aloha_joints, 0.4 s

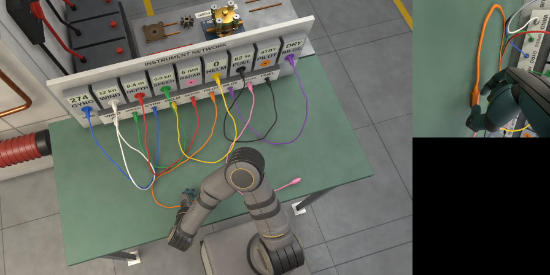R joints -4 48 60 136 83 -90 -86, 304 159 11, 16 -70 -69, 94 32 -11, 12, tips 14 21 90, 14 56 91, 5 37 62. Torso joints 580. Base. Camera 67 196 1181, 35 -10 -93, -29 -96 -1
[-0.078, 0.846, 1.051, 2.369, 1.452, -1.576, -1.493, 0.15, 0.014, 0.021, 0.090, 0.014, 0.056, 0.091, 0.005, 0.037, 0.062, 0.580, 0.000, 0.000, 0.000]

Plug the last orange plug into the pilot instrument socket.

[-0.102, 0.876, 1.015, 2.352, 1.435, -1.579, -1.472, 0.06, 0.015, 0.025, 0.090, 0.015, 0.048, 0.092, 0.005, 0.037, 0.062, 0.580, 0.000, 0.000, 0.000]
